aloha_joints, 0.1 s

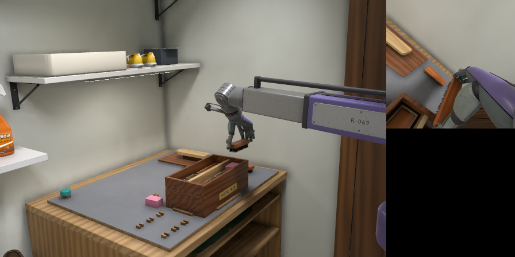R joints -2 93 204 -34 -85 78, 774 -73 166, -1 3 -100, 25 -97 -3, 93, tips 15 -19 117, 21 113 114, 4 113 119, -12 115 114, -29 102 98. Torso joints 694. Base. Camera -134 923 535, 74 -63 -22, -65 -76 -3
[-0.034, 1.625, 0.204, -0.597, -1.490, 1.358, 1.00, 0.015, -0.019, 0.117, 0.021, 0.113, 0.114, 0.004, 0.113, 0.119, -0.012, 0.115, 0.114, -0.029, 0.102, 0.098, 0.694, 0.000, 0.000, 0.000]

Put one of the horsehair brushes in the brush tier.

[-0.106, 1.635, 0.220, -0.589, -1.544, 1.420, 1.00, 0.014, -0.012, 0.119, 0.021, 0.104, 0.117, 0.004, 0.109, 0.119, -0.012, 0.114, 0.114, -0.028, 0.102, 0.098, 0.694, 0.000, 0.000, 0.000]
